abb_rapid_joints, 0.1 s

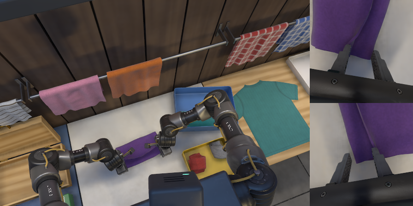R joints 61 19 -112 99 -54 -32 67, 373 -106 37, 3 12 -99, 100 9 4, 42. L joints 60 19 -111 100 -55 -35 79, 365 105 37, 6 -11 -99, -100 -8 -5, 42. Torso joints 881. Camera 110 24 1284, 39 -14 -91, -33 -94 0
T_ROB_R: MoveAbsJ [61.2,19.1,-112.1,98.6,-53.5,-31.6,67.5], vmax, fine, tool0;
T_ROB_R: g_MoveTo 41.7;
T_ROB_L: MoveAbsJ [59.9,19.1,-111.4,100.3,-54.7,-35.0,78.5], vmax, fine, tool0;
T_ROB_L: g_MoveTo 41.8;
Set_torso [880.7];

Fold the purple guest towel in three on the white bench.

T_ROB_R: MoveAbsJ [61.7,18.6,-113.3,100.2,-54.6,-31.2,70.3], vmax, fine, tool0;
T_ROB_R: g_MoveTo 46.6;
T_ROB_L: MoveAbsJ [59.7,19.0,-111.2,101.6,-56.2,-34.4,80.4], vmax, fine, tool0;
T_ROB_L: g_MoveTo 46.8;
Set_torso [879.2];
